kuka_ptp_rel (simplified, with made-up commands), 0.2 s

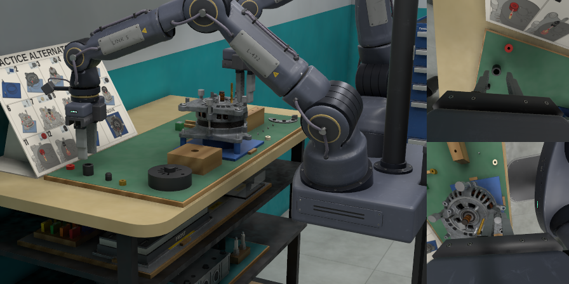R joints -72 31 -39 103 3 63 127, 351 11 154, 0 0 -100, -100 7 0, 15. L joints 3 46 -16 62 -9 68 1, 590 349 67, 0 0 -100, 20 -98 0, 38. Torso joints 498. Base. Camera -387 1596 547, 44 -85 -28, -89 -46 1

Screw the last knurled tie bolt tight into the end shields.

R: PTP_REL {A1 -2.79, A2 1.38, A3 -4.18, A4 0.03, A5 2.76, A6 0.18, A7 14.97}
R: GRIP(30.0)
